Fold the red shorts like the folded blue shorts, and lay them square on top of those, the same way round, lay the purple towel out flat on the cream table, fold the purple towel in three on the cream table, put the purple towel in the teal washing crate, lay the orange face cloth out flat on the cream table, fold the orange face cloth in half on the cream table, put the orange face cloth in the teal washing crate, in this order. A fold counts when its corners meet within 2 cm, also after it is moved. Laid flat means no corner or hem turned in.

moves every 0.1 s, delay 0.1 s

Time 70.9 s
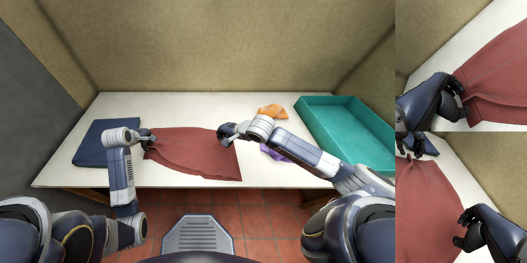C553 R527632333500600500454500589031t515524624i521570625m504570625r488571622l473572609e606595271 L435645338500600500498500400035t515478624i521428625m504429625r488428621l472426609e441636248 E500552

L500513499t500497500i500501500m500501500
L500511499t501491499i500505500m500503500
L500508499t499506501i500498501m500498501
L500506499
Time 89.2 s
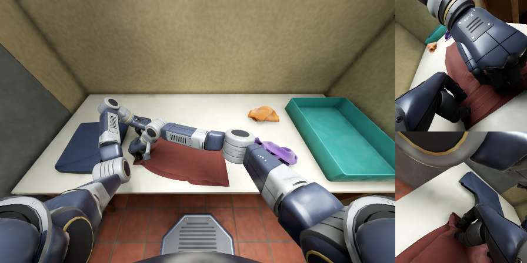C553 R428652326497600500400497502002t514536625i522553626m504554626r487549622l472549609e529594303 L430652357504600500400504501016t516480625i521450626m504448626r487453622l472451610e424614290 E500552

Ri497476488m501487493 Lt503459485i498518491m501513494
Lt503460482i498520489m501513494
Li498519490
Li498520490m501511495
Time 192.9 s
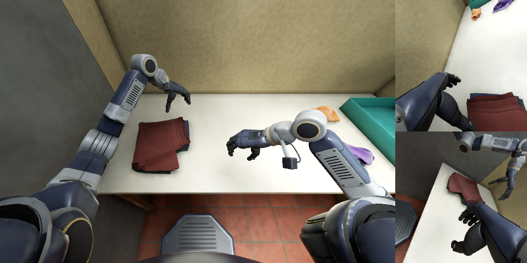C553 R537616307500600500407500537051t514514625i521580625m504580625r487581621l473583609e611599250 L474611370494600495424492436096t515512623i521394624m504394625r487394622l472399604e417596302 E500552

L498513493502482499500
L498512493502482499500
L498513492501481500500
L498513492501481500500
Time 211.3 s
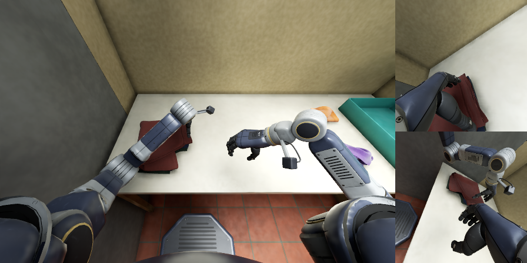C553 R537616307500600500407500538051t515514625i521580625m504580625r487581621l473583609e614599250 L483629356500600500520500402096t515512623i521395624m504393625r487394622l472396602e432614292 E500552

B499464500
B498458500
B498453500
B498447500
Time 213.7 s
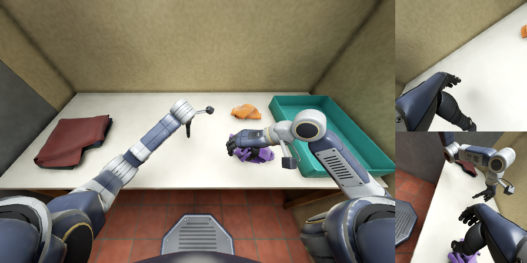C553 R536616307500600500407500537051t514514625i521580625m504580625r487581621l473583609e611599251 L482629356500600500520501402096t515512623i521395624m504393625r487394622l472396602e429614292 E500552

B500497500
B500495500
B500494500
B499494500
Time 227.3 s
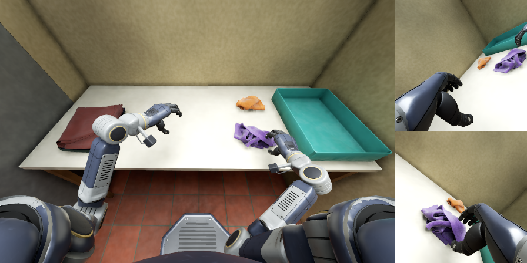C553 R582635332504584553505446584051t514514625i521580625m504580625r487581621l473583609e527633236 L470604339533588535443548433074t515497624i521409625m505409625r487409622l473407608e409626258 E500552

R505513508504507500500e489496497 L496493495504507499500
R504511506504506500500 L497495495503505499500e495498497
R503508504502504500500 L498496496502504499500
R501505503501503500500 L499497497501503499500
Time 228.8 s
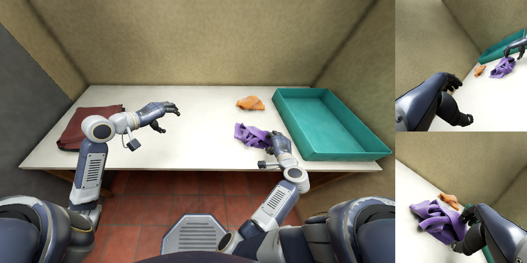C553 R584641336510582557514442580051t514514625i521580625m504580625r487581621l473583609e522632235 L469602338539585535438552441074t515497624i521409625m505409625r487409622l473407608e407625256 E500552

R501501501502500500500
R501502502503500499500
R501502503504500499500
R500502505504500499500
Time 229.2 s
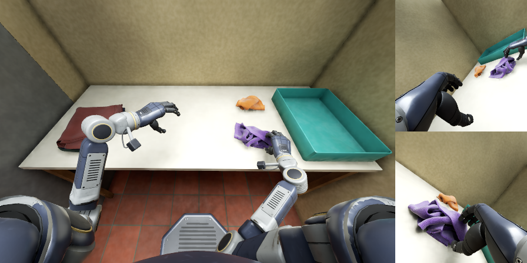C553 R584641337511579560513439578051t514514625i521580625m504580625r487581621l473583609e522631235 L469602338539585535438552441074t515497624i521409625m505409625r487409622l473407608e407625256 E500552

R501502506505500499500
R501502508506500499500
R502502508506500500500
R503501509504500500500
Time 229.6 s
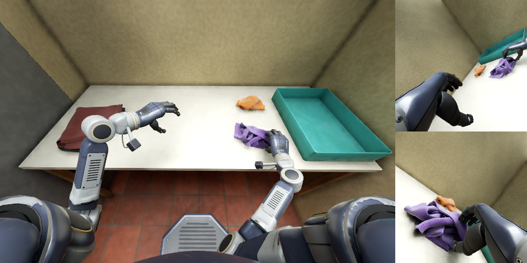C553 R584642341511574567513433573051t514514625i521580625m504580625r487581621l473583609e524632234 L469602338539585535438552441074t515497624i521409625m505409625r487409622l473407608e407625256 E500552

R503500509
R502499509501500500500
R503498509
R503496509
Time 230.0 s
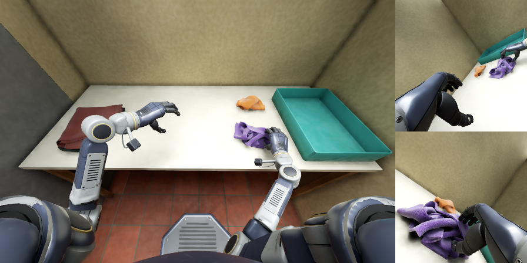C553 R586642346512573568512431572051t514514625i521580625m504580625r487581621l473583609e530634234 L469602338539585535438552441074t515497624i521409625m505409625r487409622l473407608e407625256 E500552

R503493507
R502492504
R501492501
R501493499
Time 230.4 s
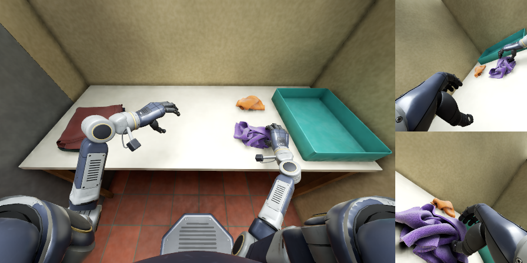C553 R587639348512573568512431571051t514514625i521580625m504580625r487581621l473583609e534635234 L469602338539585535438552441074t515497624i521409625m505409625r487409622l473407608e406625256 E500552

R501494498
R501495498
R501496498
hold
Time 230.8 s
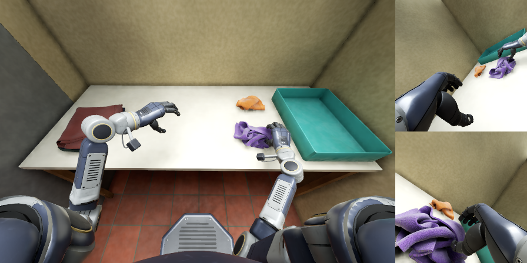C553 R587637348511573568512431571051t514514625i521580625m504580625r487581621l473583609e535635234 L469601338539585535438552441074t515497624i521409625m505409625r487409622l473407608e406625256 E500552

R500499499
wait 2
R500500498
R499500497502501499500
R499500496503501499500
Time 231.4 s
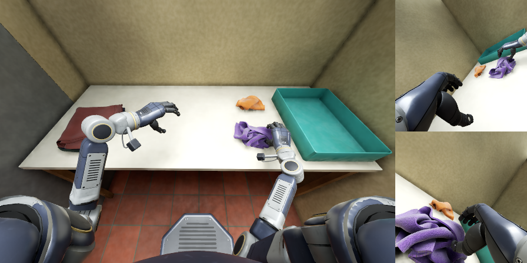C553 R587637347512572569512430571051t514514625i521580625m504580625r487581621l473583609e533634234 L469602338539585535438552441074t515497624i521409625m505409625r487409622l473407608e406625256 E500552

R498500496503501500500
R497500495504502500500
R498500494505503499500
R498500494506503498500e482494500
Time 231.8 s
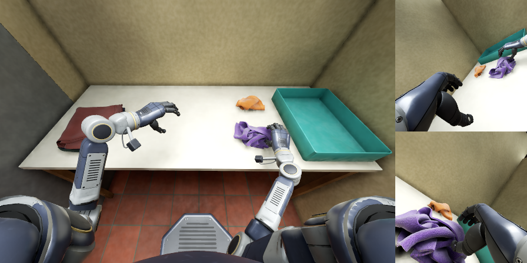C553 R586637346514568572514427567051t514514625i521580625m504580625r487581621l473583609e527633234 L469602338539585535438552441074t515497624i521409625m505409625r487409622l473407608e406625256 E500552

R499501494507504498500
R500501495508505498500
R500502495508505498500
R500502495507504498500
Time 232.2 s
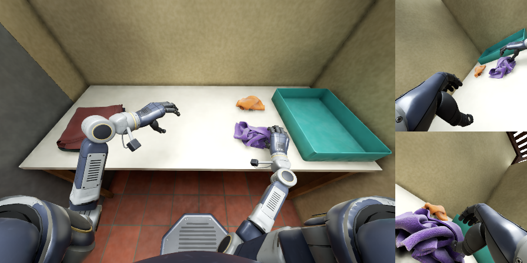C553 R586637344521559578515419557051t514514625i521580625m504580625r487581621l473583609e519630234 L469602338539585535438552441074t515497624i521409625m505409625r487409622l473407608e407625256 E500552

R500500496507504498500
R499500497507504498500
R500500497507504498500e491496504
R500500498506503498500
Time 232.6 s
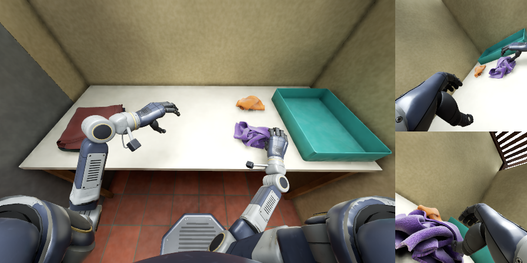C553 R585637343528550582516413547051t514514625i521580625m504580625r487581621l473583609e514628236 L469602338539585535438552441074t515497624i521409625m505409625r487409622l473407608e407625256 E500552

R500500498504502499500e497499502
R500500499503502499500
R500500499502502499500
hold
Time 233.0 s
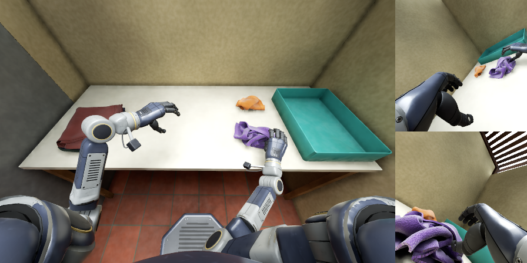C553 R586637342532544584516410541051t514514625i521580625m504580625r487581621l473583609e512627237 L469602338539585535438552441074t515497624i521409625m505409625r487409622l473407608e407625256 E500552

R500500499501500500500
hold
hold
R501500500e505502496
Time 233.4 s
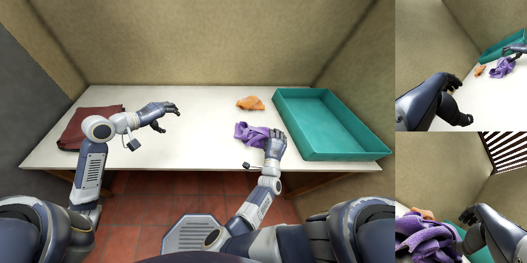C553 R586637342533543584516410540051t514514625i521580625m504580625r487581621l473583609e512627237 L469602338539585535438552441074t515497624i521409625m505409625r487409622l473407608e407625256 E500552

Re508504494
R502500501
R502501502
R502502503
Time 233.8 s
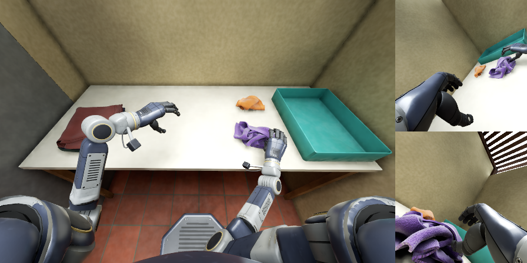C553 R586637343533543584516410540051t514514625i521580625m504580625r487581621l473583609e514628236 L469601338539585535438552441074t515497624i521409625m505409625r487409622l473407608e407625256 E500552

R502502503
R503501504
R503500505e510504499
R503499506e512505497
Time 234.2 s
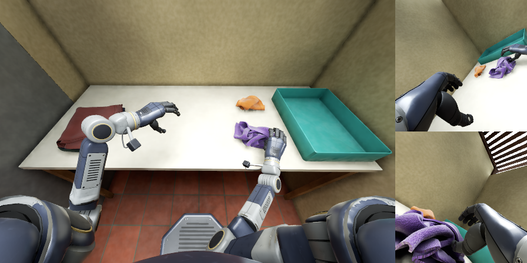C553 R587638345533543584516410540051t514514625i521580625m504580625r487581621l473583609e517629236 L469602338539585535438552441074t515497624i521409625m505409625r487409622l473407608e407625256 E500552

R502499506e511504498
R503499505e510504499
R502499504e509504499
R502497503e507503499
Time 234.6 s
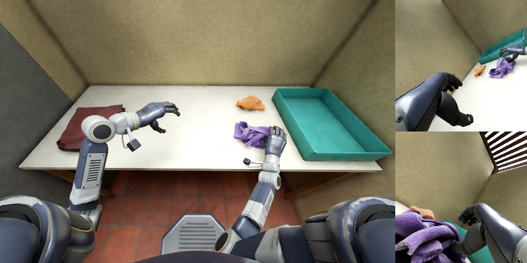C553 R588638348533543584516410540051t515514625i521580625m504580625r487581621l473583609e522631235 L469602338539585535438552441074t515497624i521409625m505409625r487409622l473407608e407625256 E500552

R502495501e506501499
R503493500e505501499
R503492500e504501499
R502492500e503501499
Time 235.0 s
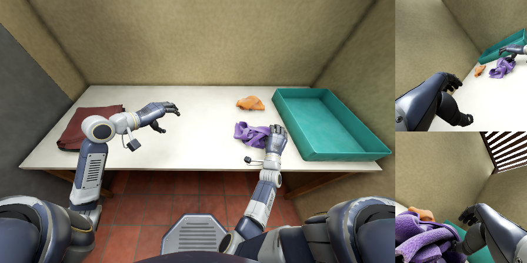C553 R589636349533543584516410540051t514514625i521580625m504580625r487581621l473583609e524632235 L469602338539585535438552441074t515497624i521409625m505409625r487409622l473407608e407625256 E500552

R501493499e502501499
R501493499e502501499
R501494499e502501499
R501495499e502501499
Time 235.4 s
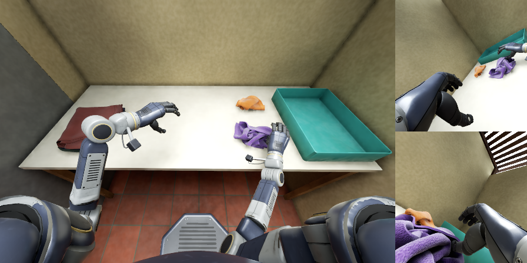C553 R590633349533543584516410540051t514514625i521580625m504580625r487581621l473583609e524632234 L469602338539585535438552441074t515497624i521409625m505409625r487409622l473407608e407625256 E500552

R501496499e502500499
R501497499e501500499
R501497498e501500500
hold
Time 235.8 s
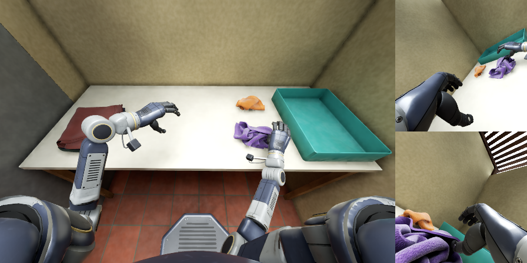C553 R590632349533543584516410540051t514514625i521580625m504580625r487581621l473583609e525632234 L469602338539585535438552441074t515497624i521409625m505409625r487409622l473407608e407625256 E500552

R500499499
hold
hold
R501501501
R502502503
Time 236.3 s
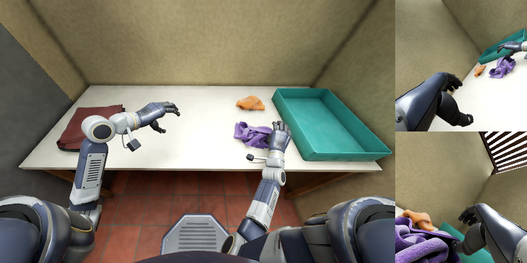C553 R590632349533543584516410540051t514514625i521580625m504580625r487581621l473583609e525632234 L469602338539585535438552441074t515497624i521409625m505409625r487409622l473407608e407625256 E500552

R504502504
R505501505
R504499505
R503497503
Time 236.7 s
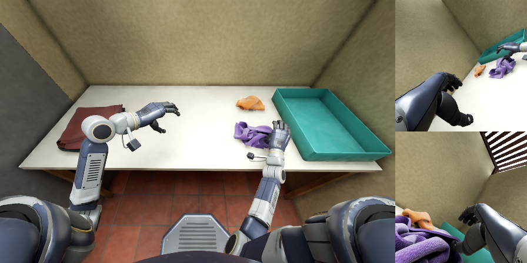C553 R592632352533543584516410540051t514514625i521580625m504580625r487581621l473583609e529634235 L469602338539585535438552441074t515497624i521409625m505409625r487409622l473407608e407625256 E500552

R502498501
hold
hold
hold
R502499499
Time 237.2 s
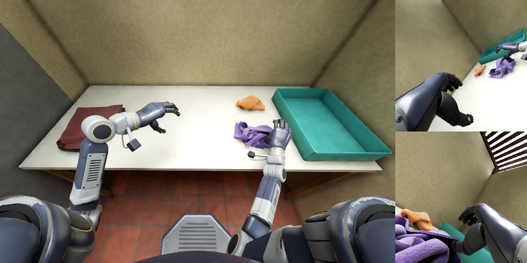C553 R592632353533543584516410540051t514514625i521580625m504580625r487581621l473583609e530634235 L469602338539585535438552441074t515497624i521409625m505409625r487409622l473407608e407625256 E500552

R504500499
R506501498
R507500498
R506500498
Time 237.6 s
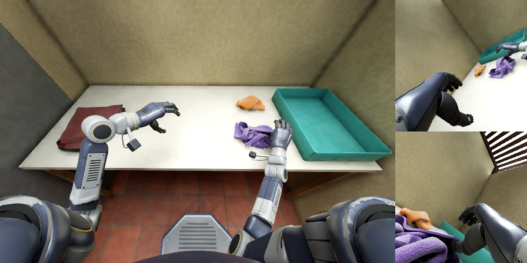C553 R594632352533543584516410540051t514514625i521580625m504580625r487581621l473583609e532634235 L469602338539585535438552441074t515497624i521409625m505409625r487409622l473407608e407625256 E500552

R504500498
hold
R501499499
hold
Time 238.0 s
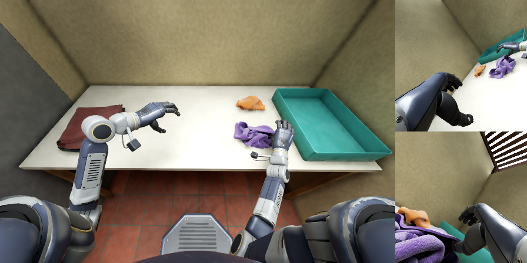C553 R596632352533543584516410540051t514514625i521580625m504580625r487581621l473583609e533634235 L469602338539585535438552441074t515497624i521409625m505409625r487409622l473407608e407625256 E500552

hold
R500501498t501504500i500496500m500496500r500496500l500496500
R500502498t501505500i500495500m500495500r500495500l500495500
R499502498m500495500r500495500l500495500
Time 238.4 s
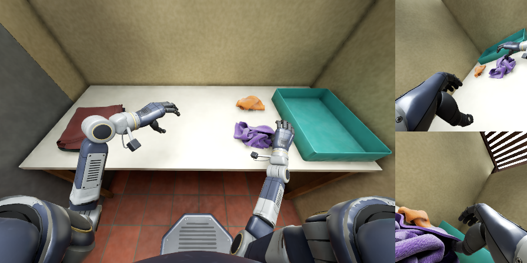C553 R596633352533543584516410540044t515517625i521576625m504576625r487577621l473579609e533634235 L469602338539585535438552441074t515497624i521409625m505409625r487409622l473407608e407625256 E500552

R499502498t500505500i500495500m500495500r500495500l500495500
R500502498t500504500i500495500m500495500r500495500l500495500
R500502498t500504500m500495500r500495500l500495500
R500503498t500505500i500495500m500495500r500495500l500495500
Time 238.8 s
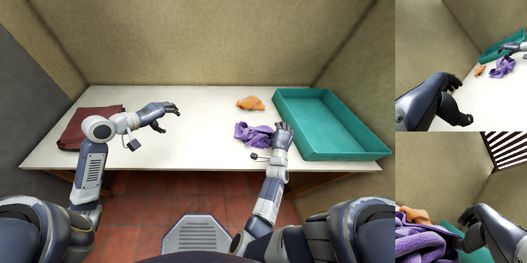C553 R595634351533543584516410540035t515521625i521571625m504571625r487572621l473574609e532634235 L469602338539585535438552441074t515497624i521409625m505409625r487409622l473407608e407625256 E500552

R500503498t500505500i500496500m500495500r500495500l500495500
R500502498t500505500i500495500m500495500r500495500l500495500
R500502498t500505500i500495500m500495500r500495500l500495500
R500502498t500505500i500495500m500495500r500495500l500495500
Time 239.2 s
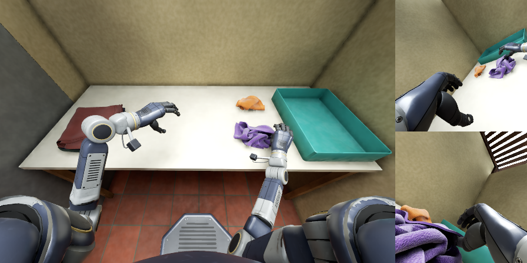C553 R595636351533543584516410540023t515527625i521565625m504565625r487566621l473567609e531634236 L469602338539585535438552441074t515497624i521409625m505409625r487409622l473407608e407625256 E500552

R500502498t500505500i500495500m500495500r500495500l500495500
R500502498t500505500i500495500m500495500r500495500l500495500
R500502497t499505500i500495500m500495500r500495500l500495500
R500502497t499506500i500495500m500495500r500495500l500495500
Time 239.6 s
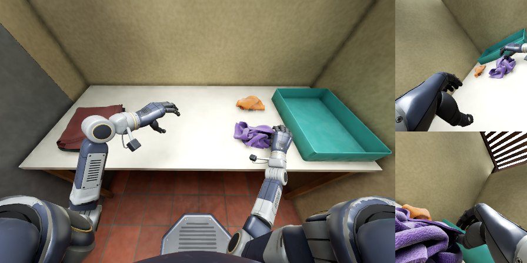C553 R595637350533543584516410540010t515534625i521559625m504558625r487559621l472560609e530634236 L469602338539585535438552441074t515497624i521409625m505409625r487409622l473407608e407625256 E500552

R500502498t500506500i500495500m500495500r500495500l500495500
R500501499t500506500i500495500m500495500r500495500l500495500
Rt500506500i500495500m500495500r500495500l500495500
Rt500507500i499494500m500495500r500495500l500495500
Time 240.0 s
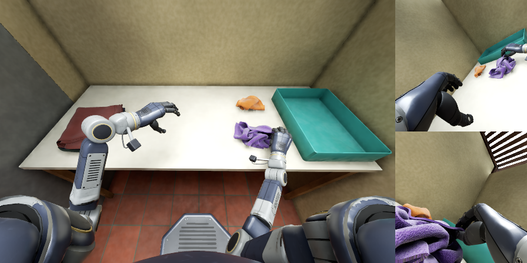C553 R595637350533543584516410540001t515538625i522555626m504553626r487553622l472555609e530634236 L469602338539585535438552441074t515497624i521409625m505409625r487409622l473407608e407625256 E500552

Rt500508499i499493499m500494500r500495500l500495500
Rt500506498m500496499r500495500l500495500
Rt502520493i499488496m500494497
Rt504536484i498481492m501490494
